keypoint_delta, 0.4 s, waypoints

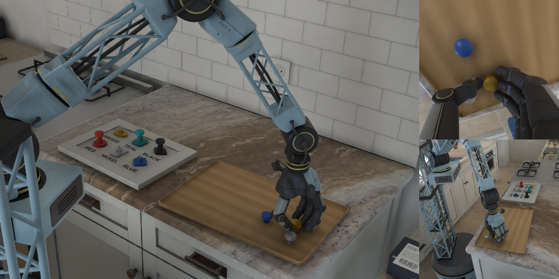R 258 964 1334, 6 100 3, 87 -7 50, 28, tips 0 -24 174, 30 23 177, 0 27 178, -30 23 177. Camera 1913, 1 47 88, 100 -2 0

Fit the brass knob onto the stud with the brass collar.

R501485500512498508486500493t500506498i500497499m500493498r500497499
